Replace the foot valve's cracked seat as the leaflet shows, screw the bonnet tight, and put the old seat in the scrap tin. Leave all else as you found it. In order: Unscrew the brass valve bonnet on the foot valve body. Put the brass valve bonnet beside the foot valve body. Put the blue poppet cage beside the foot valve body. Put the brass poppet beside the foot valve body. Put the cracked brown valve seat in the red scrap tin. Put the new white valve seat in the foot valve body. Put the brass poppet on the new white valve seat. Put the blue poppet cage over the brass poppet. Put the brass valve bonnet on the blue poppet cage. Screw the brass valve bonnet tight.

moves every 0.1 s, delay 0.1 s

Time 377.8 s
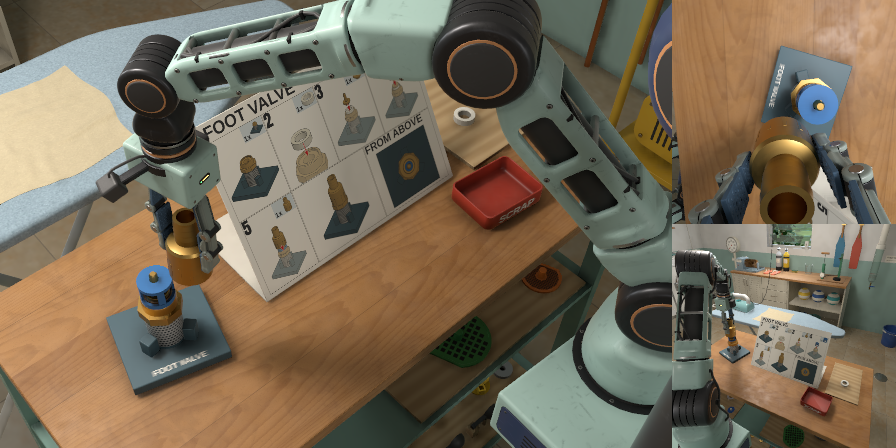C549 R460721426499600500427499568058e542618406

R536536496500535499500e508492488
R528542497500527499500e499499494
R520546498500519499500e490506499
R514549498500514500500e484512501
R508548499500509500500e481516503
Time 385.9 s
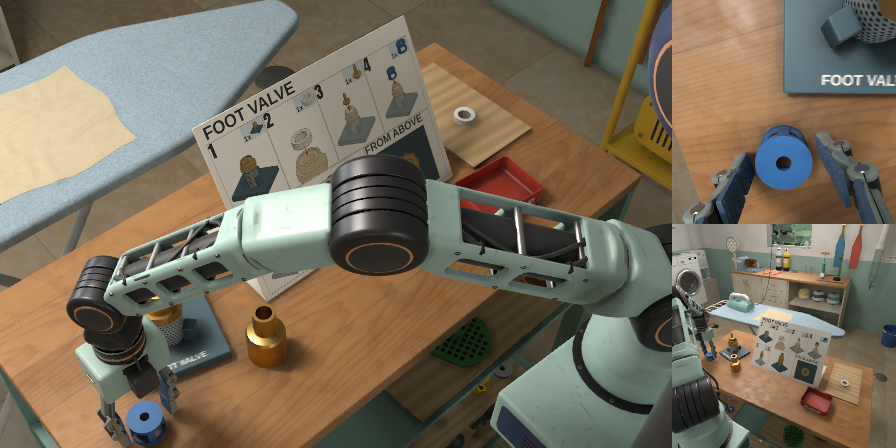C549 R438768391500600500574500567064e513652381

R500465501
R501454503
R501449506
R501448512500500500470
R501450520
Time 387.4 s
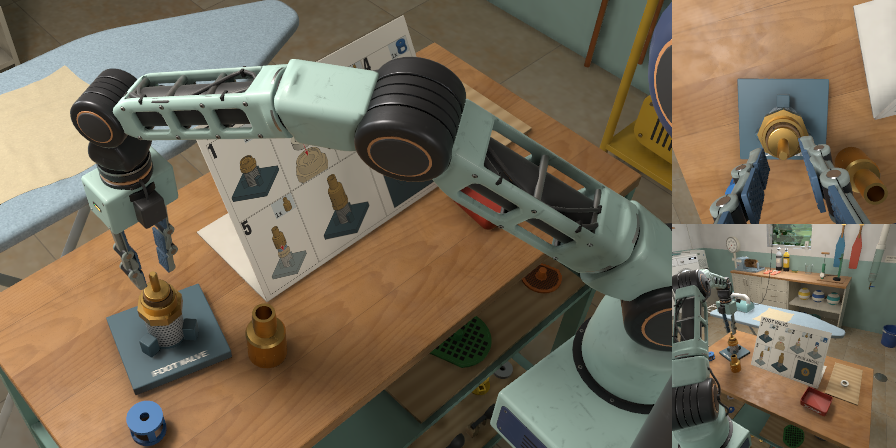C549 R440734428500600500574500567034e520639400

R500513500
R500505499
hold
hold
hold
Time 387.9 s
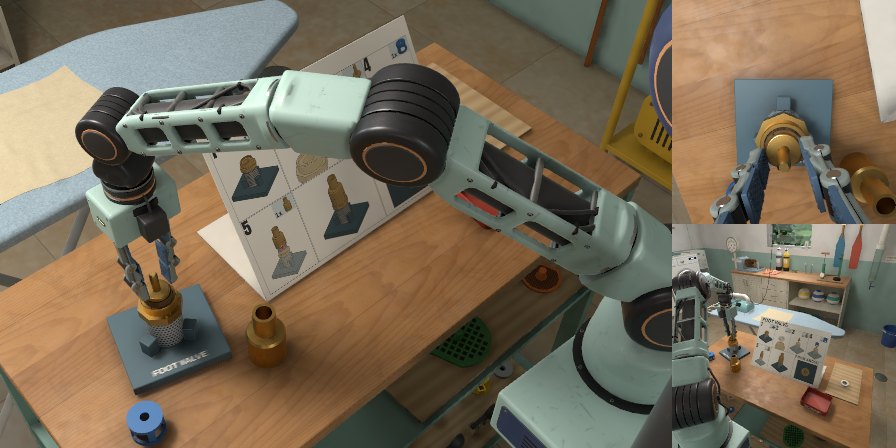C549 R440738428500600500574500567034e519641400

R500500500500500500466
hold
hold
hold
hold
hold
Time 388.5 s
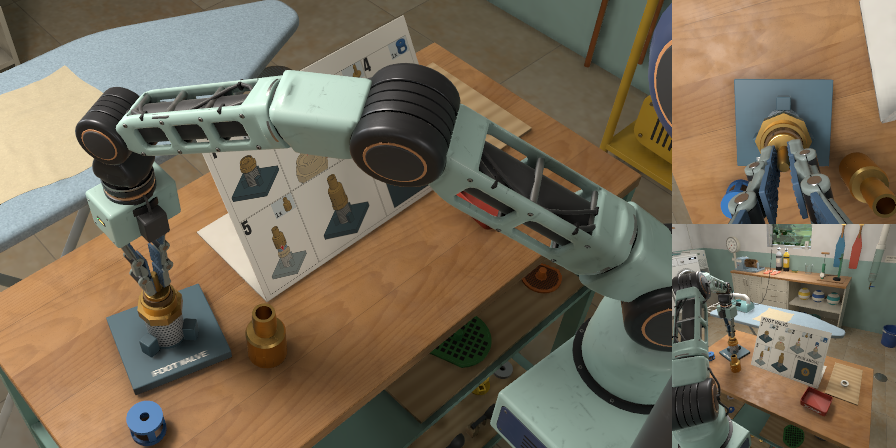C549 R440738428500600500574500567011e519641400

R500497500
R500491500
R503482497
R508474491
R517478481e516477484
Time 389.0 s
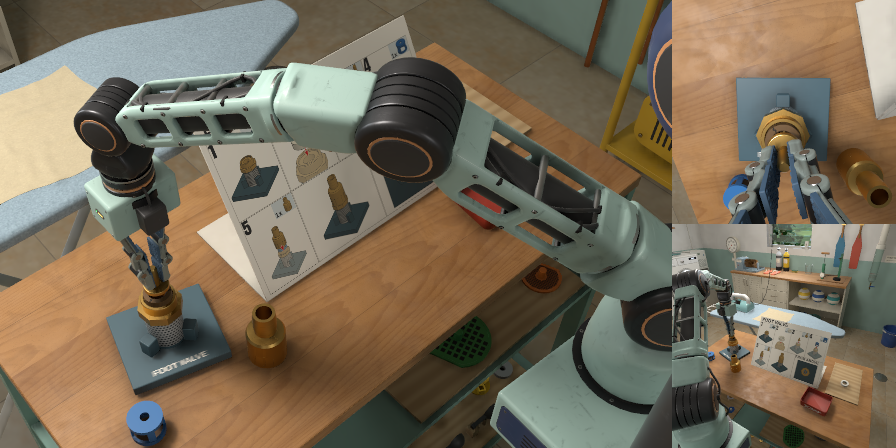C549 R441733427500600500574500567011e520639400

R527494470
R529513467
R526528470
R521539476
R514545483
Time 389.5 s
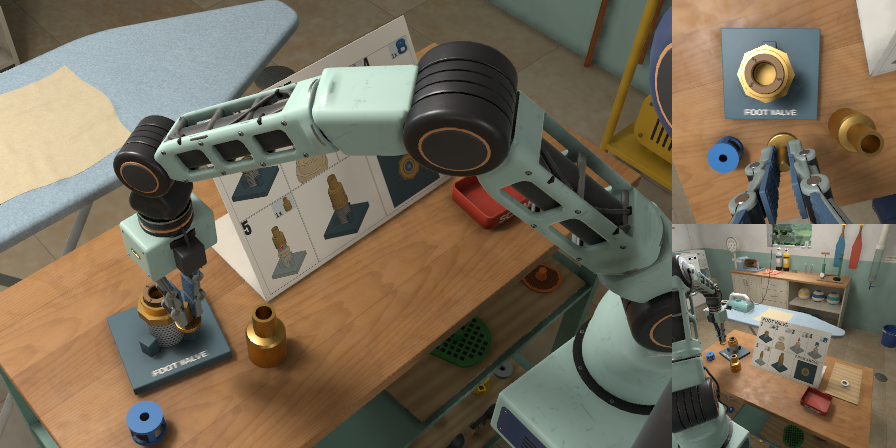C549 R454738412500600501574500567011e530627390

R509548490
R505547495
R503541497
R501530498
R500520500
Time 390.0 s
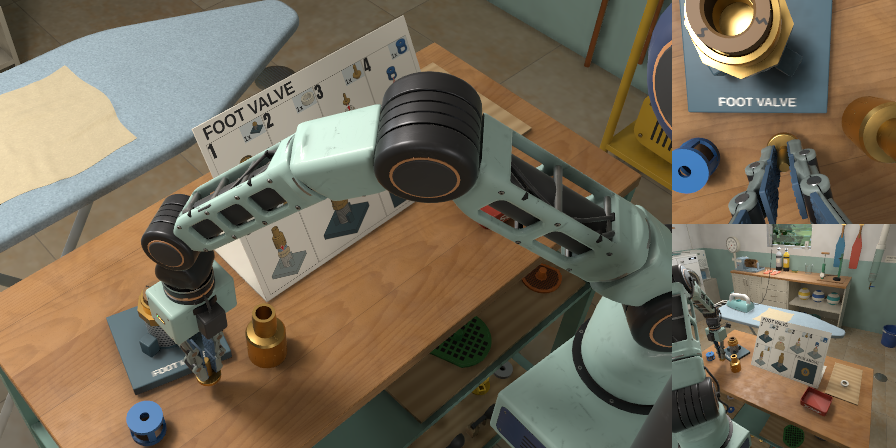C549 R458762408501600500574499567011e523634389

R500514500
R500509500
hold
hold
R500502500500500500519
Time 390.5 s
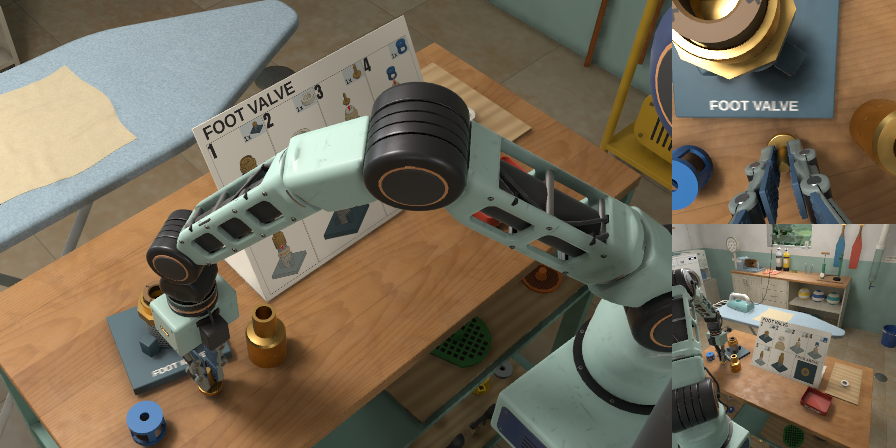C549 R458767408500600500574500567011e521637389

hold
hold
hold
hold
hold
R500497500
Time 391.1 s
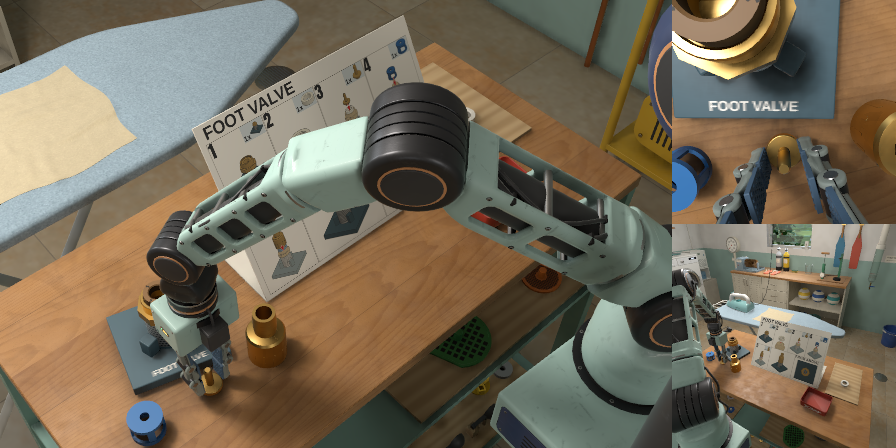C549 R458767408500600500574500567030e521638390

R500491500
R501480500
R501467500
R498457502
R494452506
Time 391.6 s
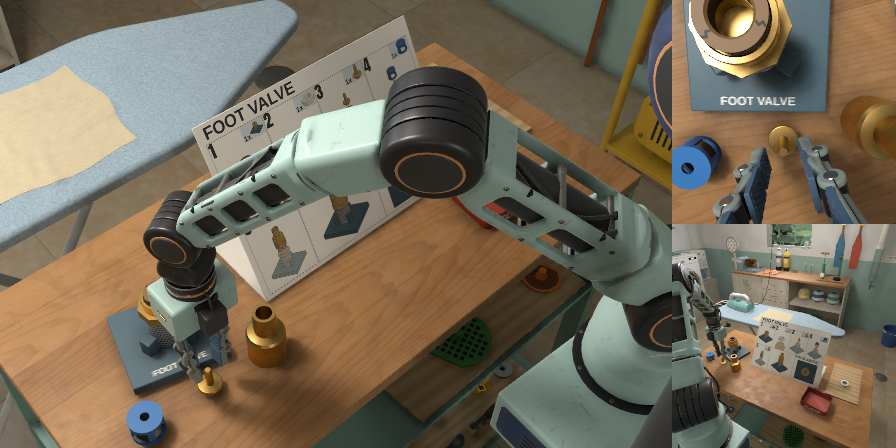C549 R458756408500600500574500567030e524633389

R489454514500500499530e508491502
R481459523
R474471529
R469485535
R470500533
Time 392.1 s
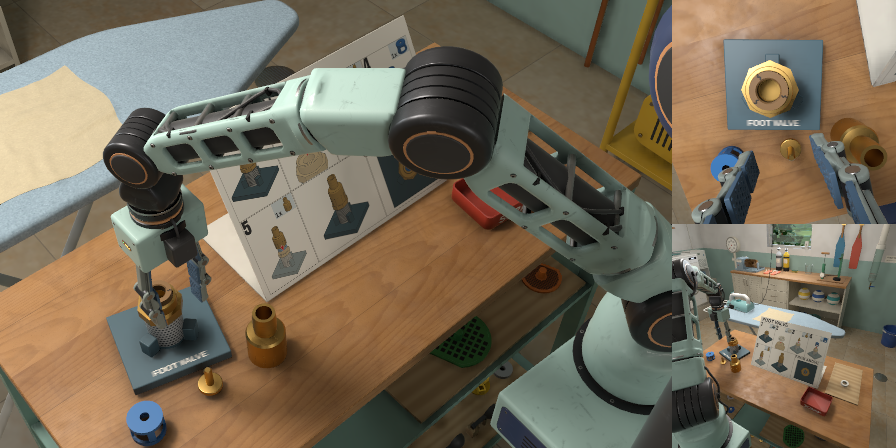C549 R448735419500600500574500567060e527630392

R478516525
R487523515
R494520507
R498512501
R500505499
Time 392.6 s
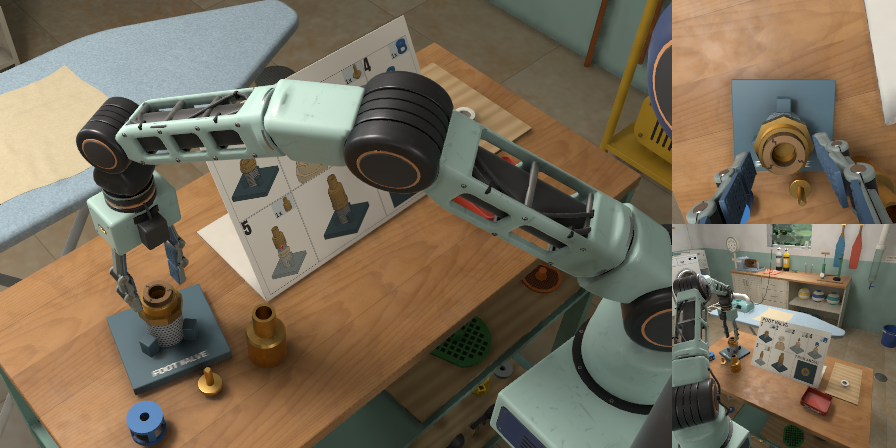C549 R440743428501600500574500567060e518643400

hold
R500500500
hold
R500500500500500500460
R500500500500500500460
R500500500500500500460
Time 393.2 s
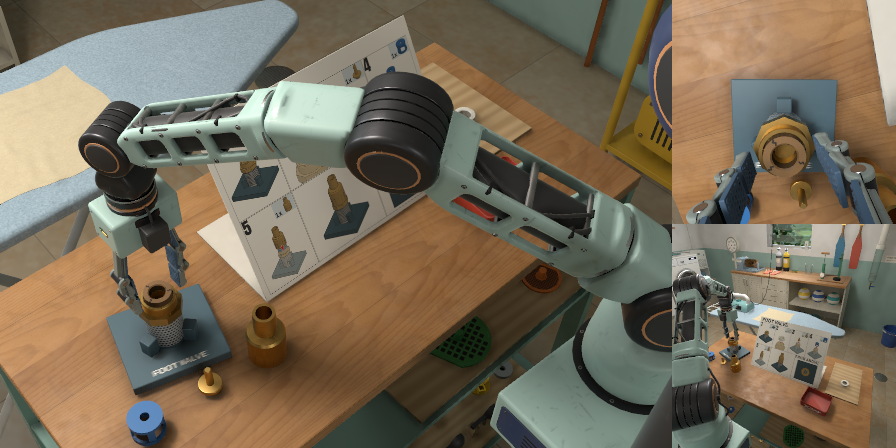C549 R440743428500600500574500567059e518643400

R500500500500500500460
R500500500500500500462
hold
R500497500
R500490500
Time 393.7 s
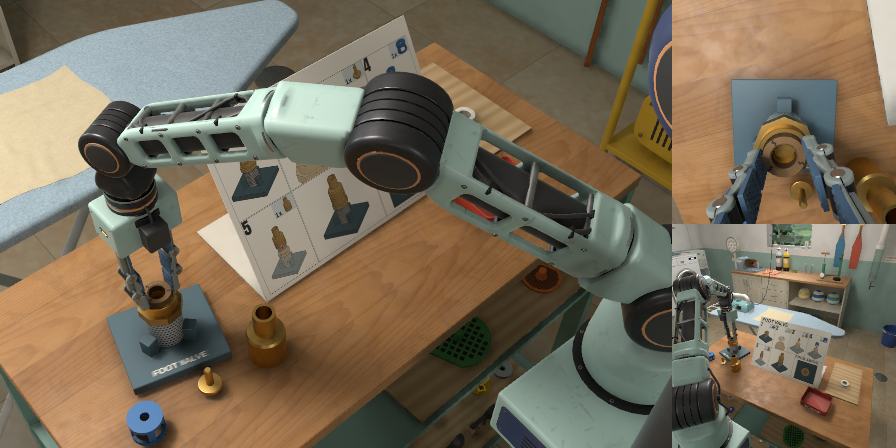C549 R440743428500600500574500567038e518643400

R507483504
R519479510
R531481517
R540489523
R545496526
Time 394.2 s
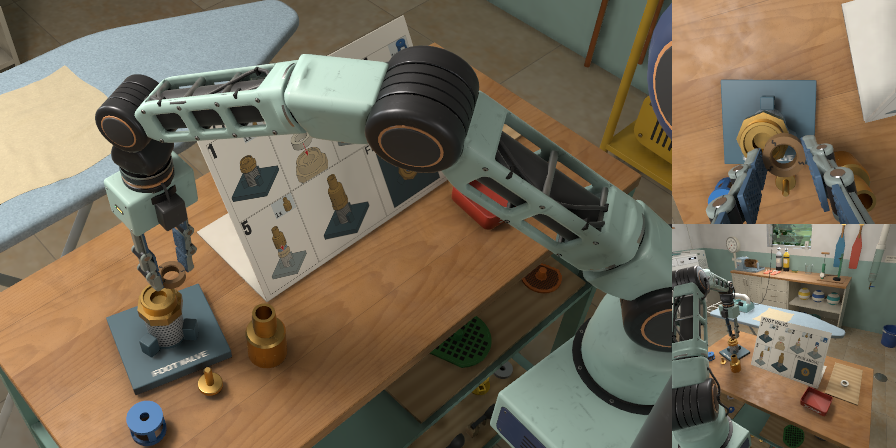C549 R448735432499600500574500567038e524634401

R547499526
R548500526
R548500526e522482505
R547500526
R547500525
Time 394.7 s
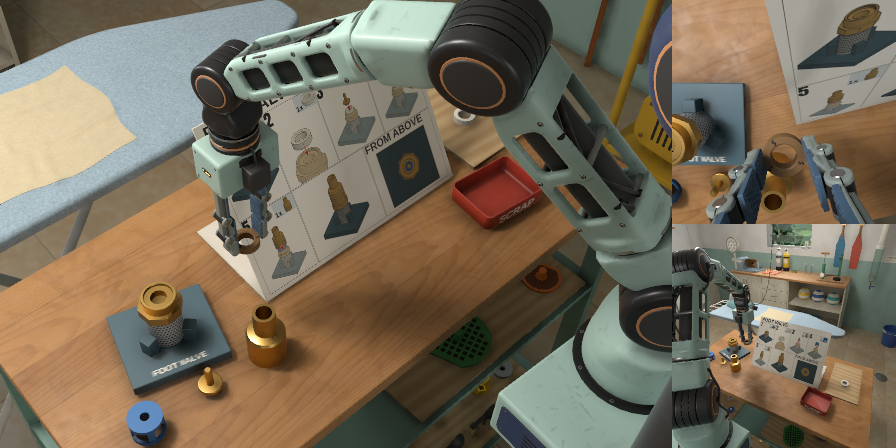C549 R473734447499600500574500567038e538621405

R547500526
R547500526
R547500526
R547500526
R547500525
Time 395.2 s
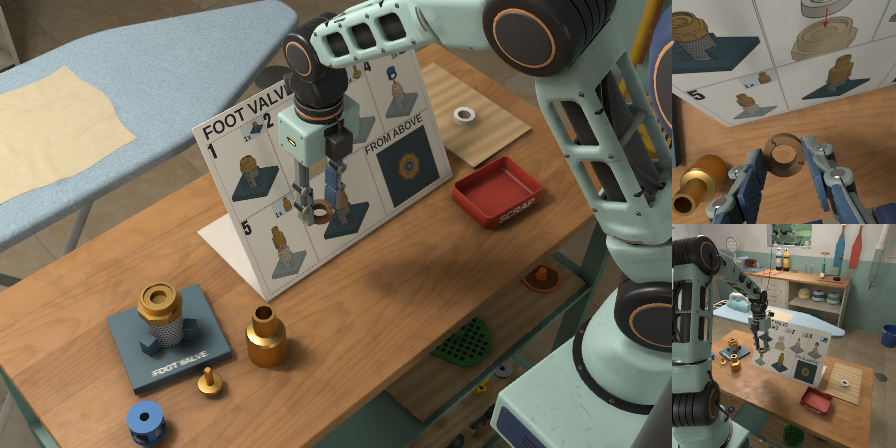C549 R502734463499600500574500567038e553612411

R547500525
R547500526
R547500526
R547499526
R548500526500501499500
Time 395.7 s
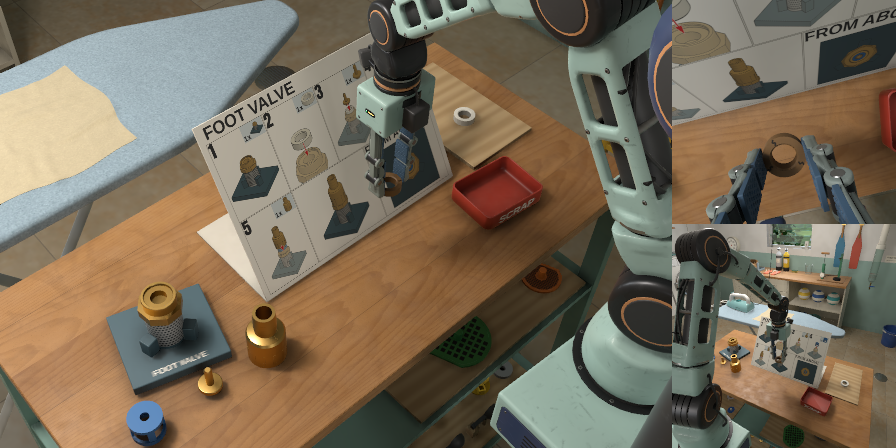C549 R525734475499600500574500567038e561610415

R547501526
R547502526e508502513
R546505525e507503515
R546509525500500500500e507505519
R545516525
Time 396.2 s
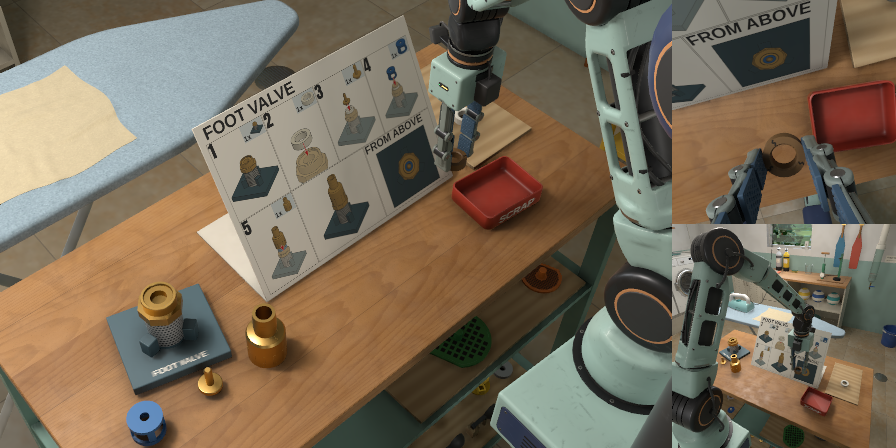C549 R551735490500600500575500567038e567610423

R541523523
R533531519
R523537514
R513534508
R506524503
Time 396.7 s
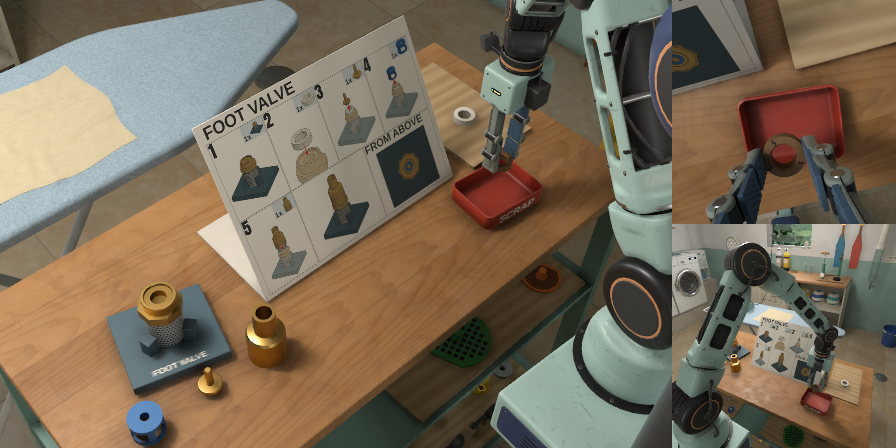C549 R571749501500600499575501567038e570618438

R501513500
hold
R500501500
R500500500
hold
R500502500
